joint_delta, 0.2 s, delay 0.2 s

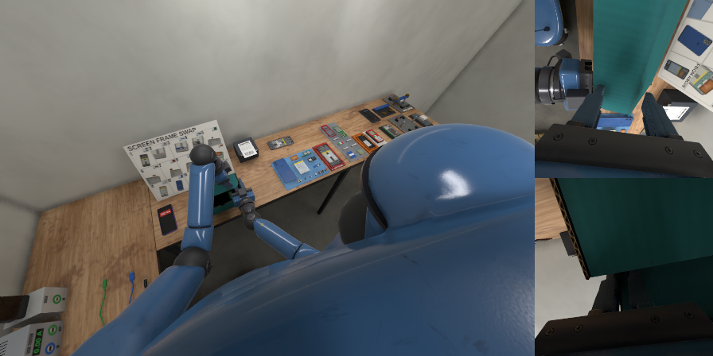R joints -22 -10 90 -91 -29 98, 561 -138 101, 98 -13 -14, 13 99 4, 19. L joints -31 29 90 7 -104 -62, 543 -94 190, 15 -22 -96, 98 -8 17, 57. Torso joints 725. Base. Camera 91 -36 835, 48 -28 -83, -50 -87 0

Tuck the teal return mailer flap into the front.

R482480522506483496499 L500499502500500500501 B500500500
